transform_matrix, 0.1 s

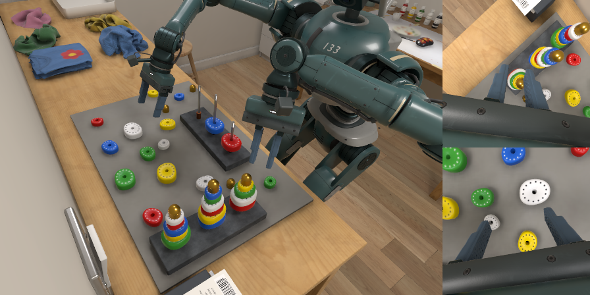R 602 -118 124, 37 13 -92, 31 -95 -1, 81. L 450 308 255, 27 30 -91, 74 -68 0, 25. Base. Camera 717 672 700, -31 -65 -69, -93 37 6
right matrix: 0.875 0.311 0.370 0.602 0.283 -0.950 0.131 -0.118 0.392 -0.010 -0.920 0.124; gripper: 0.081
left matrix: 0.617 0.738 0.275 0.450 0.676 -0.675 0.296 0.308 0.404 0.003 -0.915 0.255; gripper: 0.025
base: 0.000 0.000 0.000

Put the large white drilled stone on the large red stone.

right matrix: 0.878 0.282 0.386 0.642 0.256 -0.959 0.118 -0.135 0.404 -0.004 -0.915 0.087
left matrix: 0.618 0.736 0.276 0.450 0.675 -0.677 0.295 0.308 0.404 0.004 -0.915 0.255
